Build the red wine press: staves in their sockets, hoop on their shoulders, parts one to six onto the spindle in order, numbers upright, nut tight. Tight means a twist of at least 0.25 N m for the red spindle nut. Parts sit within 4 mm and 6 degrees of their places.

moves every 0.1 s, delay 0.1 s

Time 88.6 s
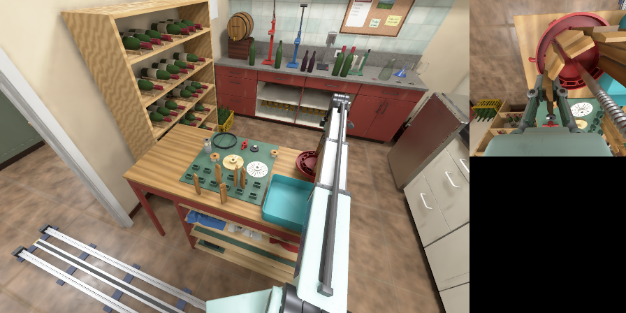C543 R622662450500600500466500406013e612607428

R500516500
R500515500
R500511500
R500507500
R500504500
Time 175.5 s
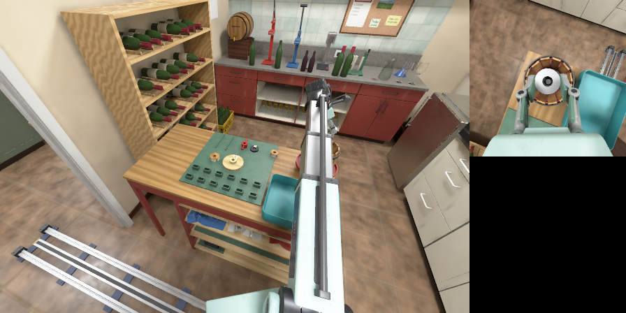C543 R614632433554584503504500400042e577589408

R500556500
R500554500
R500549500
R500540500
R500530500
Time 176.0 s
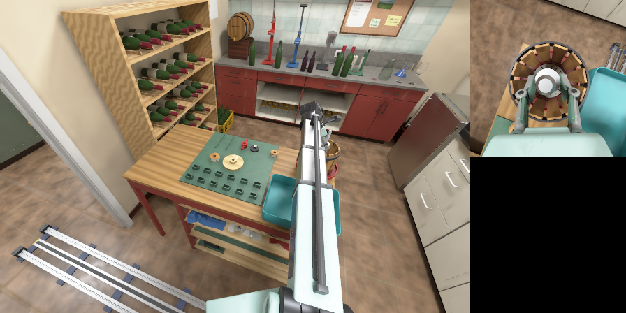C543 R614653433554584503504500400042e577610407

R500519500
R500511500
R500506500
hold
hold
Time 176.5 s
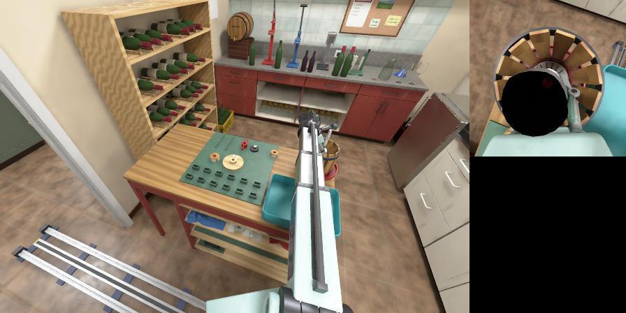C543 R614664433554584503504500400042e577618407

R500501500500500500516
hold
hold
hold
R500498500
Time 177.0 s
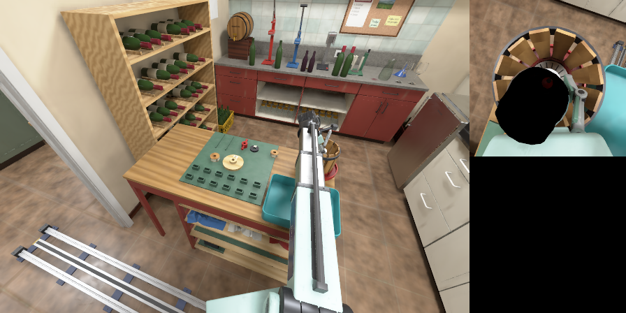C543 R614664433554584503504501400058e577618407

R500492500
R500483500
R500467500
R498453500
R490449501
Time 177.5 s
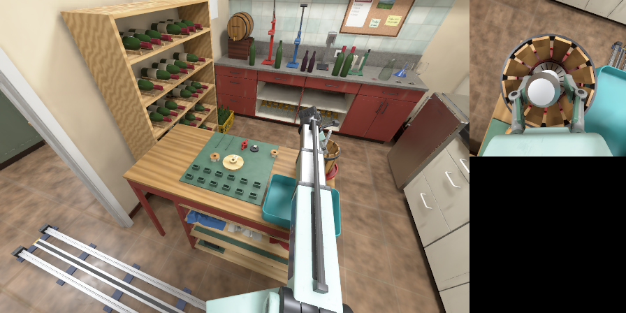C543 R614657433554584503505500400058e577614407

R479457502
R463479505
R448499508500500499506
R436517509
R430525510
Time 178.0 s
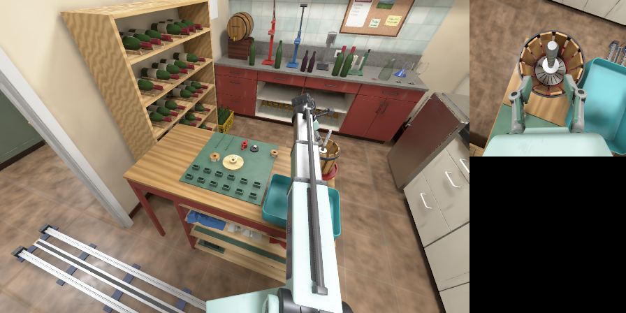C543 R603645434554584503505501400058e568601409

R428530510
R427530510
R427531510
R427530510
R427531510500500501500
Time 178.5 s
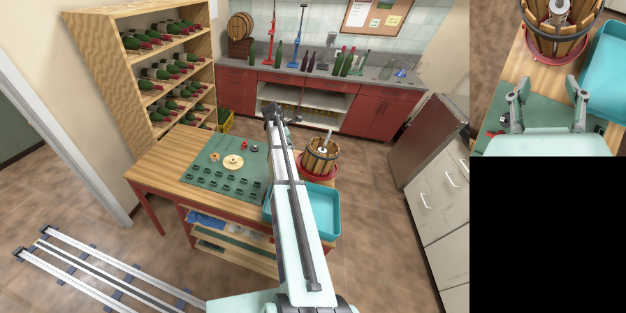C543 R570658439555583503504501400064e541612412

R427531510
R427531510
R427530510
R427530510
R427530510
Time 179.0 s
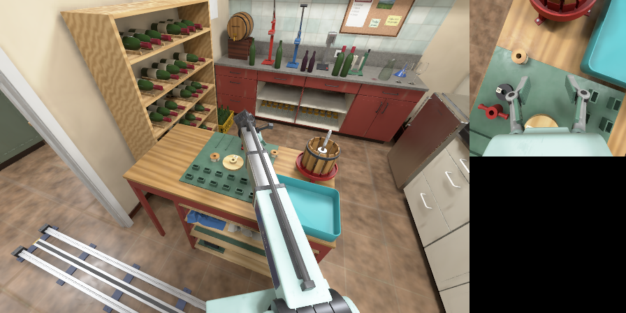C543 R539671443555584503504500400064e515623416

R427530510
R428530509
R431529509
R438526508
R452520507
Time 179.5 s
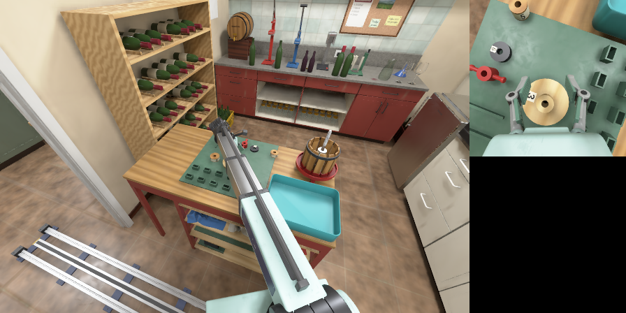C543 R509684447555583503504500400064e488634421

R467514505
R482508502
hold
hold
hold
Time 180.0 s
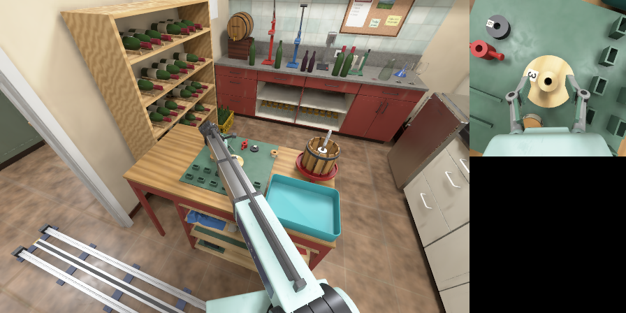C543 R497688448555584503504500400064e475639424

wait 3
R500506500
R500513500
R500519501
R500519501
R500516501
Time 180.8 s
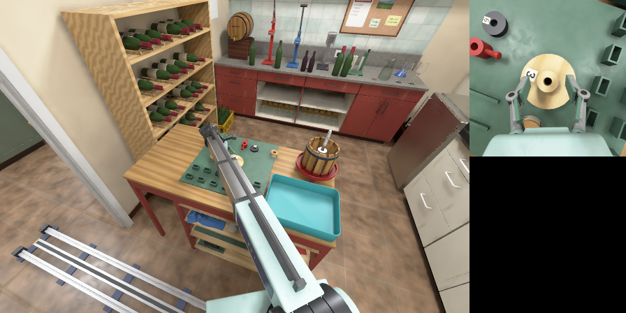C543 R498692448555584503504500400064e475642424

R500511500
R500506500
hold
R500501500
R500500500500500500460
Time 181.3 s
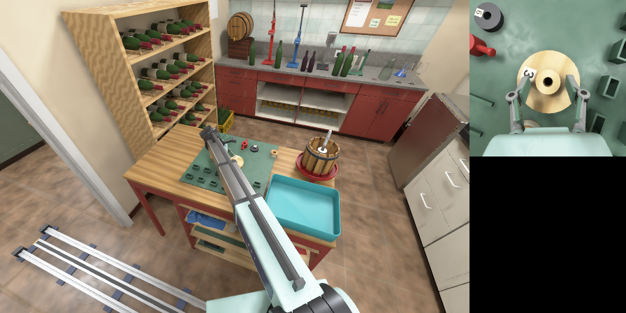C543 R498696448555584503504500400064e475646424

R500500500500500500460
R500500500500500500460
R500500500500500500460
R500500500500500500490
R500500500500500500490
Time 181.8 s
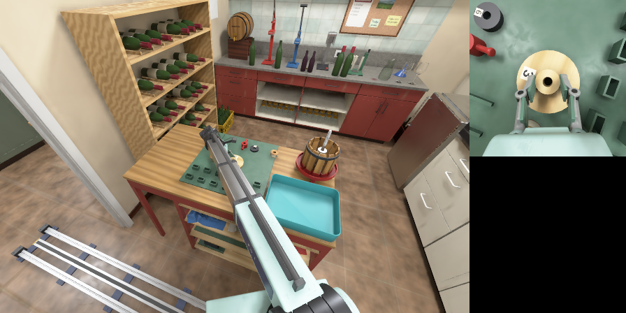C543 R498696448555584503504500400043e475646424

R500500500500500500490
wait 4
R500493500
R500484500
R503466499
R508451498
R519439497
R531435496
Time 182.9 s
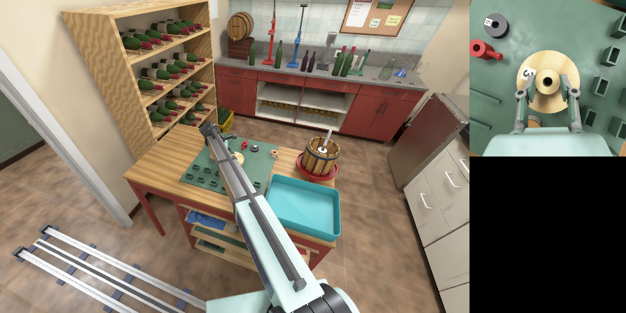C543 R498687448554584503505500400043e476638423

R545439494
R556447492
R563454491
R567459491
R568461490
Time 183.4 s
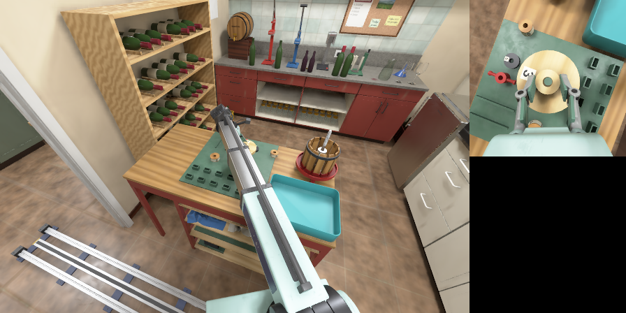C543 R517663446554584503505500400043e493616420

R568462490
R569462490
R569462490
R569462490
R568462490
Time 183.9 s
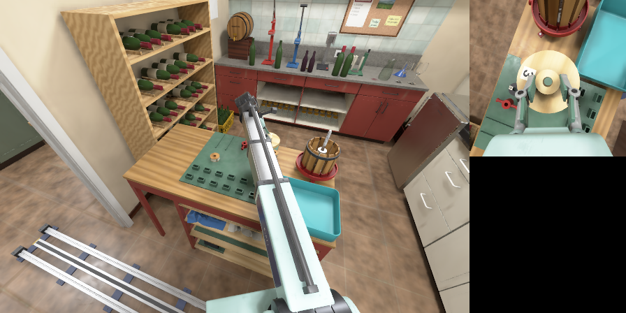C543 R546647442554584503505500400043e519602416

R568462491
R569462491
R569461491
R569462490
R568461490
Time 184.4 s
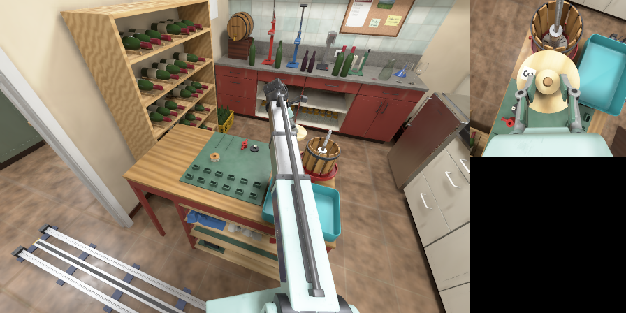C543 R575631438554584503505500400043e544589412

R568463490
R566465490
R562472491
R551489493
R538507495
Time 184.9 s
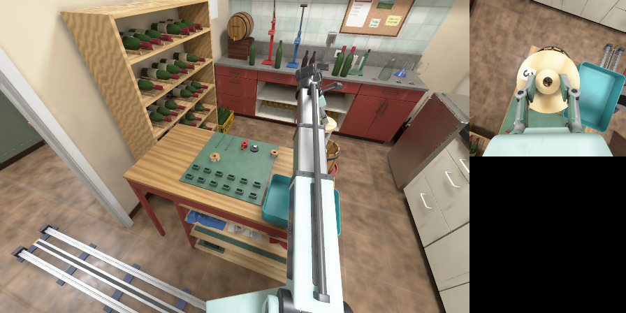C543 R604615434554584503505501400043e568575409

R522518497
R511520498
R504514499
hold
R500502500
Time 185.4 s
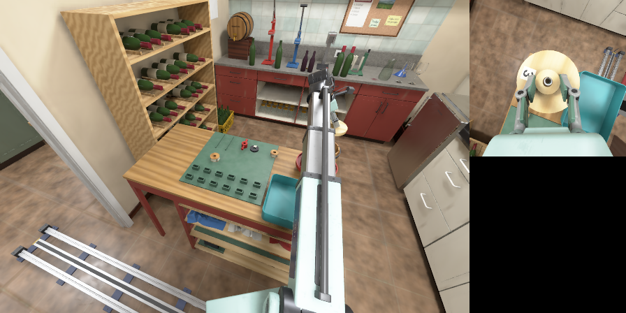C543 R614620433554584503505500400043e577580408

hold
hold
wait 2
R499505499
R499510499
R499515499
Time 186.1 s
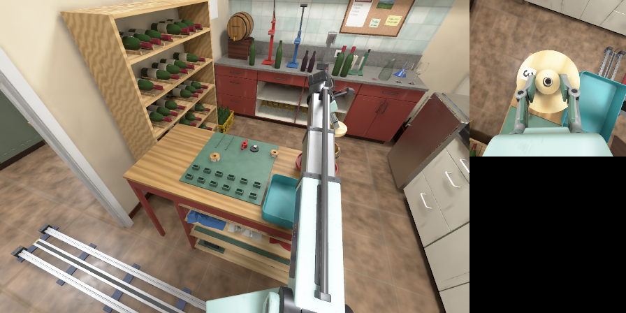C543 R614621433554584503505500400043e577581408

R500518500
R500526500
R500533500
R500542500
R500547500
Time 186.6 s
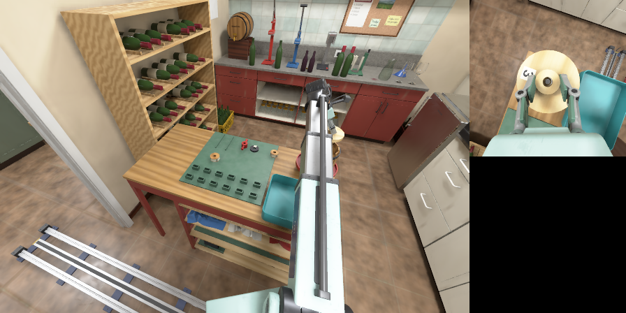C543 R614631433555584503504500400043e577589407

R500548500
R500545500
R500536500
R500526500
R499516500
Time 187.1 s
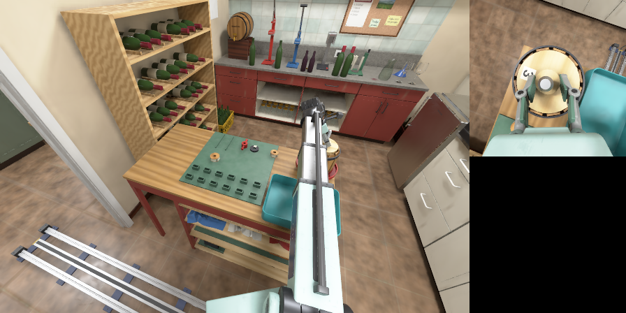C543 R614648433555584503504500400043e577606407

R499510500
R499505500
hold
hold
R500501500500500500515
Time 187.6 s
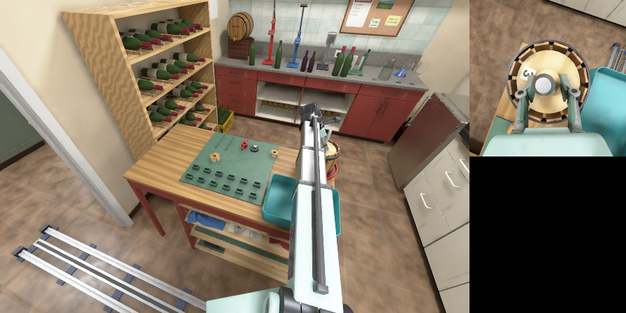C543 R614654433555584503505500400043e577609407

hold
hold
hold
R500496500
R500489500
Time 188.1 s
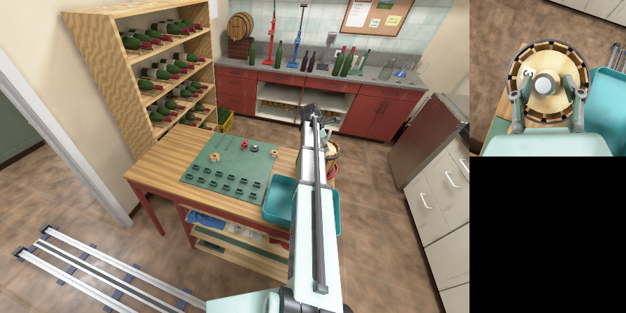C543 R614655433555584503505500400058e577610407

R494482501500500501500
R484478503500500502500
R467484506500500504500
R449496509499500506500
R435508512499500507520
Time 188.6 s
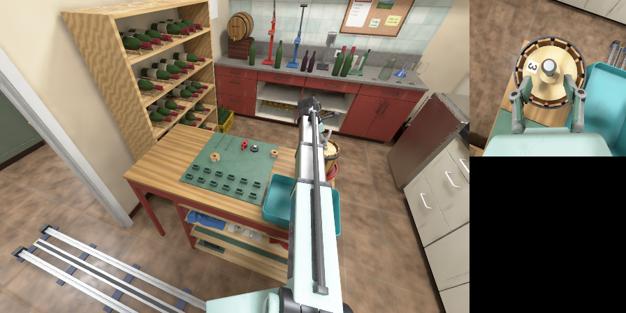C543 R607648434552585503505501400058e574604408

R427516514499500508500
R423518514500500509500
R422518514500500510500
R421518514500500510500
R421519514500500510500
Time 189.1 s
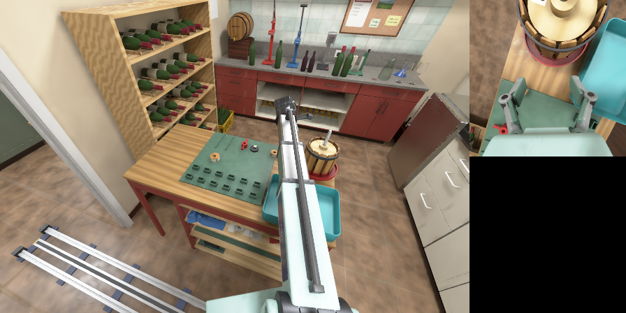C543 R579653439543590502505500400078e553605413

R421519514500500509500
R422519514499500509500
R422519514499500510500
R422518515500500510500
R422518514500500510500
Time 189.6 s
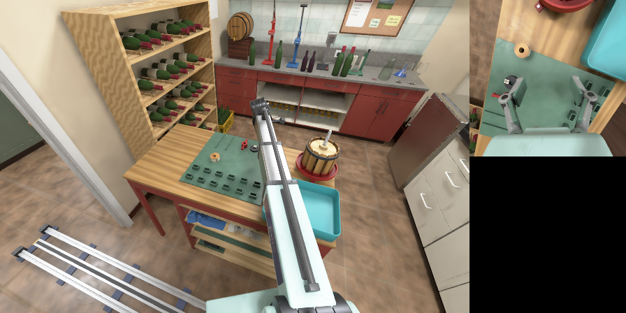C543 R543662445529596501504500400078e530610419

R422518514500500509500
R422519514500500509500
R422519515500500510500
R421518514500500510500
R421518514499499510500
